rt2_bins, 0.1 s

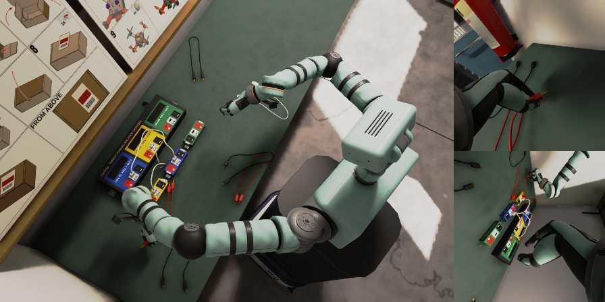R 520 41 213, 64 0 -77, 0 100 0, 10, tips 12 23 105, 13 56 106, 6 36 62. L 405 541 41, 5 27 -96, 100 -4 4, 2, tips 13 -29 105, 13 -50 105, 6 -38 53. Base. Camera 161 549 1333, 20 -32 -93, -73 -68 8

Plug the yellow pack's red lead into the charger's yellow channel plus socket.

0 128 128 128 128 128 128 221 128 128 128 128 128 128 128 128 128 130 129 128 131 128 114 255 128 128 128 128 128 128 128 128 128 128 128 128
